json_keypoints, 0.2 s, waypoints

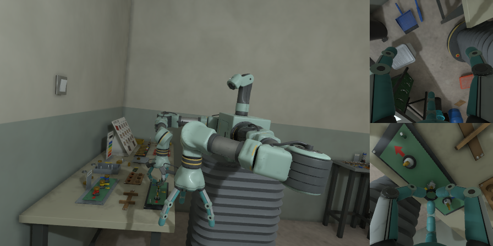R 396 6 59, -1 0 -100, 34 -94 0, 23, tips 0 -20 133, 17 9 132, -17 9 133. L 302 422 150, 0 0 -100, 7 -100 0, 142, tips 0 82 147, 71 -41 147, -71 -41 147. Base. Camera 379 1004 488, -8 -99 -11, -99 7 11
{"right": {"points": [397.0, 6.5, 179.4, 388.9, 26.7, 59.5, 403.5, -13.8, 59.4], "thumb": [0.0, -19.9, 132.6], "index": [17.1, 8.6, 132.2], "middle": [-17.2, 9.2, 132.6]}, "left": {"points": [301.4, 422.5, 270.5, 307.4, 341.3, 150.7, 295.7, 503.0, 150.2], "thumb": [0.0, 82.0, 146.6], "index": [71.1, -41.1, 146.5], "middle": [-71.1, -41.0, 146.5]}, "base": [0.0, 0.0, 0.000]}

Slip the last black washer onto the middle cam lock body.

{"right": {"points": [396.9, 6.6, 175.5, 391.4, 19.8, 55.5, 400.8, -6.7, 55.5], "thumb": [0.0, -16.4, 131.2], "index": [13.5, 5.8, 129.5], "middle": [-13.1, 6.7, 130.3]}, "left": {"points": [301.3, 423.0, 270.2, 307.3, 341.8, 150.5, 295.6, 503.5, 149.9]}, "base": [0.0, 0.1, 0.000]}
